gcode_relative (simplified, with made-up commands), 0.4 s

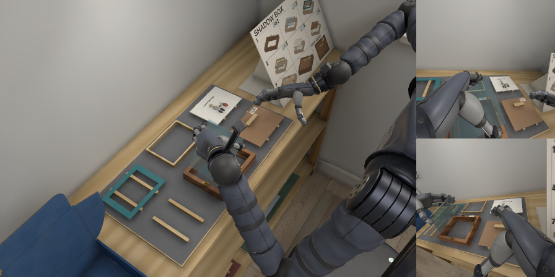R 433 -63 918, -1 82 -57, 100 1 0, 96, tips 15 -36 106, 21 130 107, 4 130 108, -13 131 105, -31 125 83. L 506 130 961, 6 -77 -63, -100 -3 -6, 96, tips 15 18 119, 21 -112 121, 4 -110 123, -12 -112 118, -28 -102 103. Camera 93 712 1789, 41 -51 -76, -81 -59 -4

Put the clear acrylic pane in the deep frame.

T2 G91 G1 X-2.7 Y-2.8 Z-15.6 A1.6 B0.2 C-0.1 S96.0
